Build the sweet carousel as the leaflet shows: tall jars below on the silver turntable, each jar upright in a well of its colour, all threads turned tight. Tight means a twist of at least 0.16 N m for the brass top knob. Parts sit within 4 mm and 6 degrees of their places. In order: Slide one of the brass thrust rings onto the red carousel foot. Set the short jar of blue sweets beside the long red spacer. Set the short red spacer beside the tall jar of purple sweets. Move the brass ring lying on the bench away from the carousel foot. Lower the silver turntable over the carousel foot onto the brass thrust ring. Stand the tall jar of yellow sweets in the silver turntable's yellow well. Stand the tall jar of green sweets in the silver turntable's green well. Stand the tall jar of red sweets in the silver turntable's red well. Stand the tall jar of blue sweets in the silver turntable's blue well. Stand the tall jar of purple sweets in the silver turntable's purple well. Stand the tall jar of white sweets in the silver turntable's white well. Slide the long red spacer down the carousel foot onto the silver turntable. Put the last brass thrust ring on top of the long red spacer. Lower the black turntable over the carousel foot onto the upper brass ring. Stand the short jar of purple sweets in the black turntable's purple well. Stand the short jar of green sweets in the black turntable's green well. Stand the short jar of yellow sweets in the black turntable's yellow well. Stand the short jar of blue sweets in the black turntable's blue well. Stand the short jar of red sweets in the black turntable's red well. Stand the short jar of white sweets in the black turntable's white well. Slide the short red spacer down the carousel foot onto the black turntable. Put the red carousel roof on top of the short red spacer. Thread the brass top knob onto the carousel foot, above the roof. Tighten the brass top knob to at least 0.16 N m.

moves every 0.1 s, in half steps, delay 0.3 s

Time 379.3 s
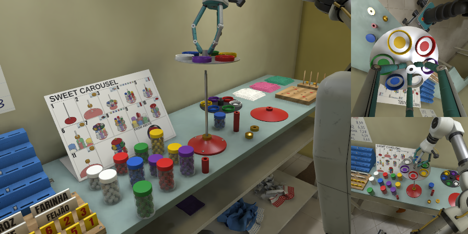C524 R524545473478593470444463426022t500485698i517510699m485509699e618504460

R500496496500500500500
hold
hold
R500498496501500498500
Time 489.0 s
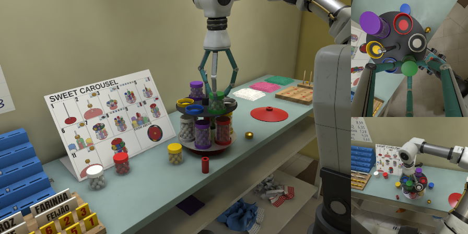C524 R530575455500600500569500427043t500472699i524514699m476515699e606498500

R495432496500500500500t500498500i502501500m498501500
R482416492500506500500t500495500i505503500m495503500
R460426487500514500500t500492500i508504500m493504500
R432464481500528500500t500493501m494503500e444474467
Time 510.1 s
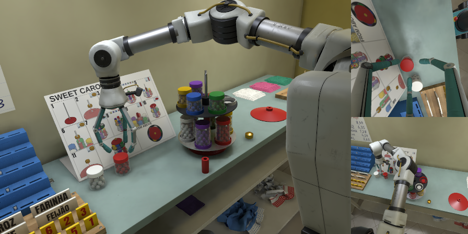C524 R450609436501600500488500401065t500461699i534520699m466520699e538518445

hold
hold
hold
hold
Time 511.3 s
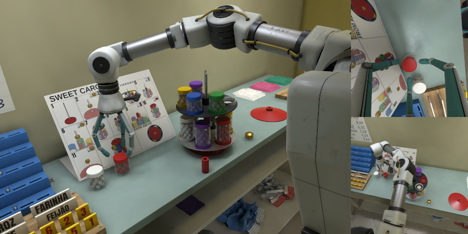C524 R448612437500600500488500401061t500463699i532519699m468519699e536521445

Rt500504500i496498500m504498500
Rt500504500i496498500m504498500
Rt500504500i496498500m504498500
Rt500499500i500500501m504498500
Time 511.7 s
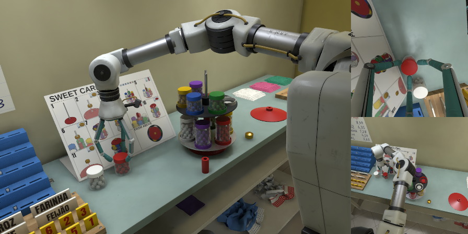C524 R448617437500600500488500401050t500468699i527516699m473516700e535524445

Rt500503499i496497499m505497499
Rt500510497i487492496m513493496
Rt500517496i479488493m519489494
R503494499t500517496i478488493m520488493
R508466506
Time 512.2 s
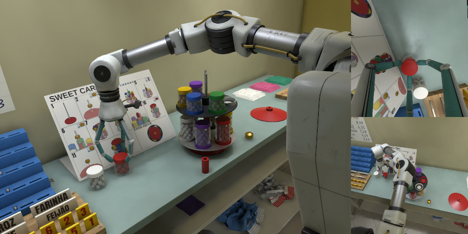C524 R448618436500600500488500401046t500469699i526515700m475514700e535525445

R519434517i479487493
R539410541
R559404563m520489493e561442536
R572406580
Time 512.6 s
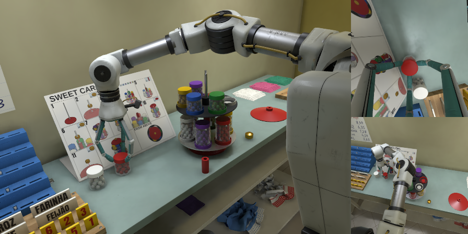C524 R448617437500600500488500401043t500472699i524515699m476514699e535524445

R578406585
R580408586
R581408588
R581408588
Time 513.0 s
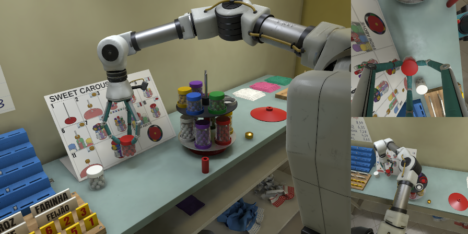C524 R455603445500600500488500401043t500472699i524514699m476514699e544515450

R581408588
R581408588
R579408587
R579408587
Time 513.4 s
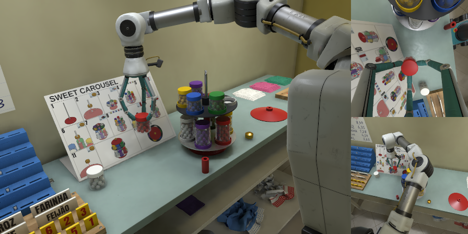C524 R468589460499600500488500401043t500472699i525514699m477514699e557508456

R580408586
R583408585
R586408582
R593406572
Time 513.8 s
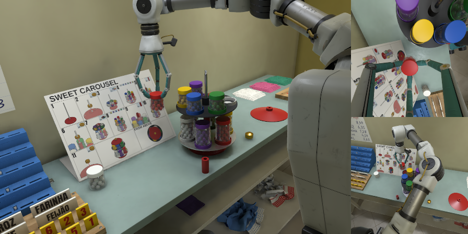C524 R480575474500600500488500401043t500472699i525514699m477514699e569503459

R602406556e568468499
R611408536
R618412515
R622416495
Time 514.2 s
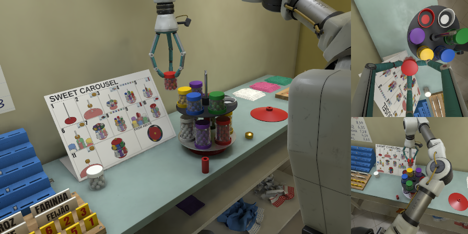C524 R494561487500600500488500401043t500472699i525514699m477514699e579500460

R625424479
R627446471
R619478467
R593528473
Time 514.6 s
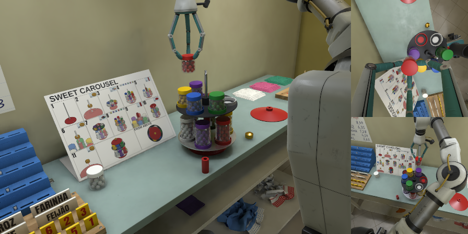C524 R512548492499600500488500401043t500472699i525514699m477514699e594494460

R561572481
R529602489e549544513
R511614494
R502610495
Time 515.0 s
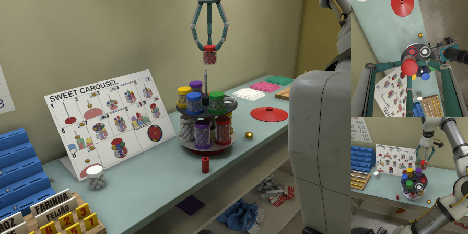C524 R530543488499600500488500401043t500472699i525514699m477514699e612494459

R501596494
R500566496
R500534496
hold
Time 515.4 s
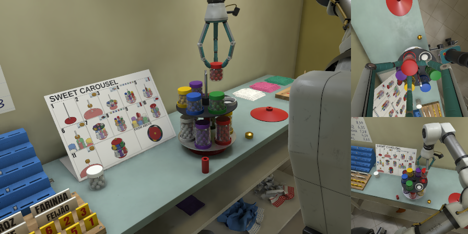C524 R534559487500600500488500401043t500472699i525514699m477514699e618501461

hold
hold
R498506499
R498514499
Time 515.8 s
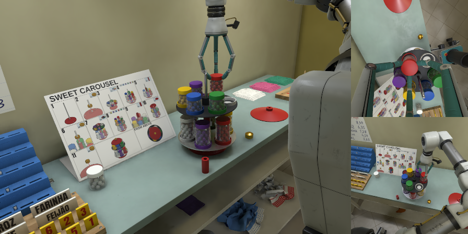C524 R534568487500600500488500401043t500472699i525514699m477514699e620504463

R498522499
R501524498
R501524498
R502520496
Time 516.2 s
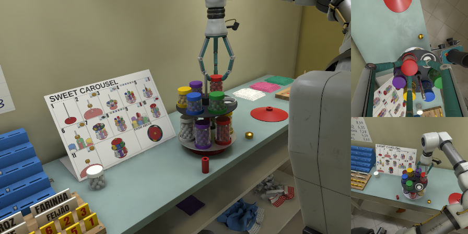C524 R534570487500600500488500401043t500472699i525514699m477514699e620505463

R500514496
hold
hold
hold
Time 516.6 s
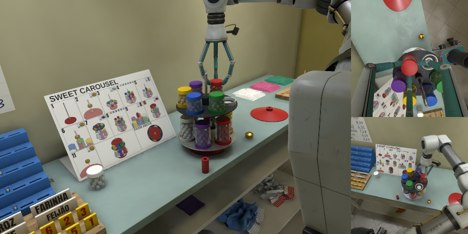C524 R534574487500600500488500401043t500472699i525514699m477514699e620506463

hold
Rt500507498i489493497m510495497
R499496497500502500500t500499500i500500501m500500501
Ri501500500m499500500
R499492497500500500500t500499500i501501500m499501500
R500462496t500498500i501501499m499501499
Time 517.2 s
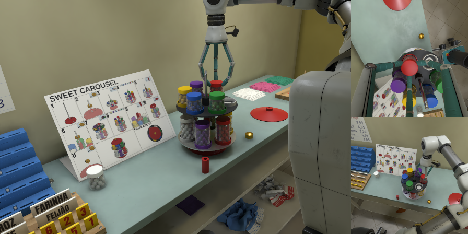C524 R534575487500600500488500401043t500471699i525514699m476514699e620507464

R497428492t500498500i502501500m498501500e493472490
R478408475t500492500i507504500m492504500
R456412452i507504500m492504500
R429446427t500494501
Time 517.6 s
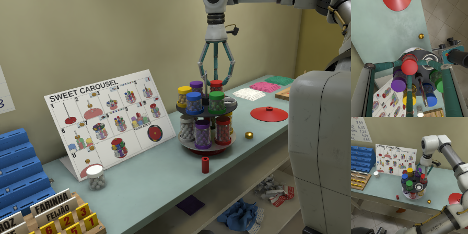C524 R534572487500600500488500401048t500469699i527516699m474515699e620506464

R412482411
R404512401
R401524397e419484499
R399530397e414486497
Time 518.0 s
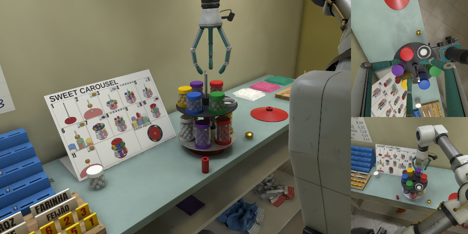C524 R527560480500600500488500401064t500461699i534520699m466519699e615500462

R398530398e409486493
R395534401
R393534405
R390532408
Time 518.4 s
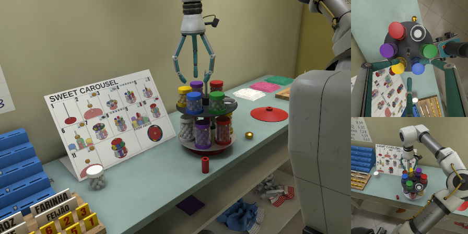C524 R512564465500600500488500401065t500461700i534520699m466519699e602496461

R386532411
R382532415
R381534419
R378532424e376514459
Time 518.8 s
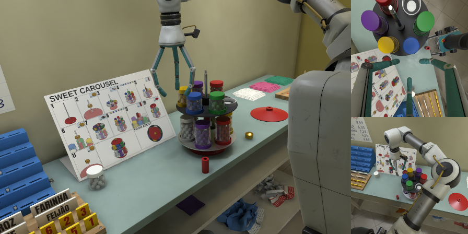C524 R495570451501600500488500401065t500461700i534520699m466519699e585495459

R377532428
R372532433
R371534436
R369532440
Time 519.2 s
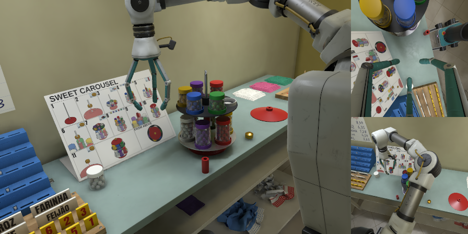C524 R476575439501600500488500401065t500461700i534520699m466519699e566496454

R370532443
R372536444
R379546447
R394566453
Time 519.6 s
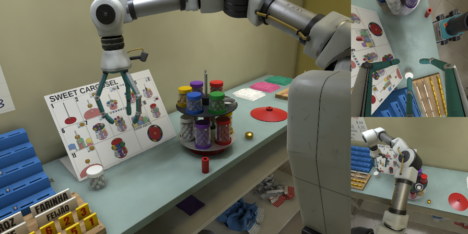C524 R455580429501600500488500401065t500461700i534520699m466519699e546501445

R414584462
R443600475
R468608484
R486606492
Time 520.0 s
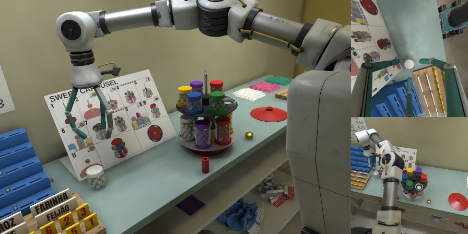C524 R437589422501600499488499401065t500461700i534520699m466519699e527510432

R494594493
R499564497
hold
R502512496
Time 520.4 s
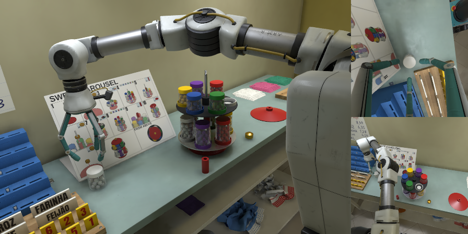C524 R431605419500600500488500401065t500461700i534520699m466519699e520522426

hold
hold
hold
R501512498t500503500i498499500m502499500
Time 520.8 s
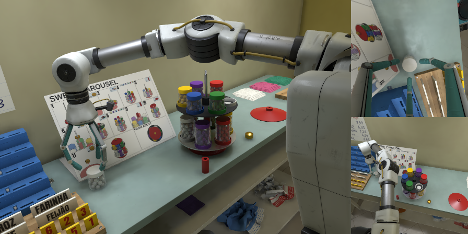C524 R431611419500600500488500401065t500461700i534520699m466519699e520526427

R503524499t500505500i496497500m504498500
R503534499t500505500
R503534499t500505500i496497500m504498500
Rt500505500i496498500m504498500
R501512498t500505500i496498500m504498500
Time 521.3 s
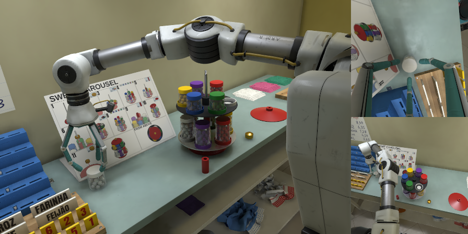C524 R431613419500600500488500401061t500463700i532519699m468519699e519527427

Rt500505500i496498500m504498500
Rt500505500i496498500m504498500
Rt500501500i496498500m499500500
Rt500504499i495497499m505497499
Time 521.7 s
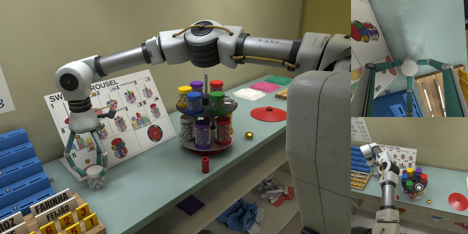C524 R431618419500600500488500401049t500470700i527516699m472516699e519529427

Rt500511497i487492496m513492496
Rt500517495i480488494m522487494
R502492496t500517495i480488493m522487493
R502462496
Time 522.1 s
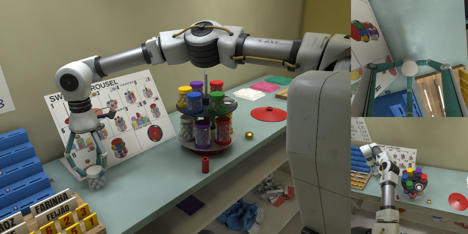C524 R431618420500600500488500401045t500473700i525515699m474515699e519529427

R505428498i480488493
R522396501
R544382504e535416529
R575388509
R603406515
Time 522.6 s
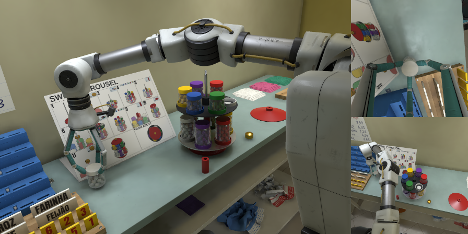C524 R431614420500600500488500401043t500474699i524514699m475515699e520527427

R622422516501500498500
R630430518
R634434518
R634436518
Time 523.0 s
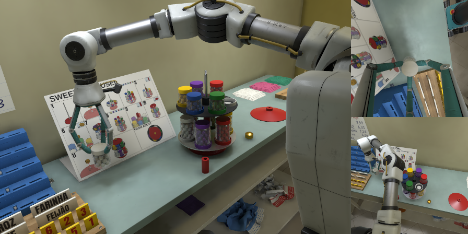C524 R440597421500600500488500401043t500474699i524514699m475515699e529513434

R634436518
R633436520
R634436518
R632438517
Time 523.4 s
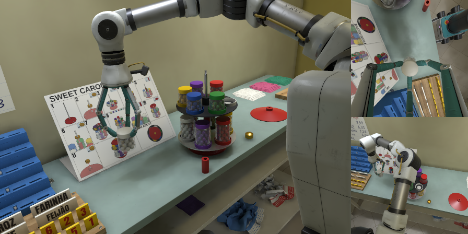C524 R461587424499600501488501401043t500474699i524514699m475515699e547501446

R632438517
R632438519
R632436519e633478520
R633436521
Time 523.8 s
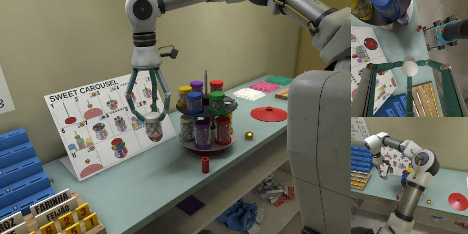C524 R482577428499600501488501401043t500474699i524514699m475515699e567494453

R630436527
R626436536
R618436550
R611438566
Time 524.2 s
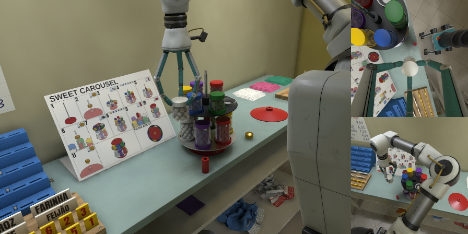C524 R502568431499600501488501401043t500474699i524514699m475515699e588490457

R599440583e609524500
R586442597e593524497
R575444607e576522496
R567452615e562524499
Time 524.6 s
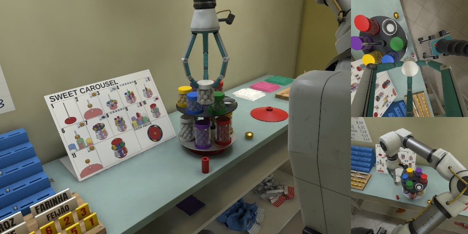C524 R522558439500600500488500401043t500474699i524514699m475515699e608491458

R560480612e554530502
R551516601
R538558573
R522588545
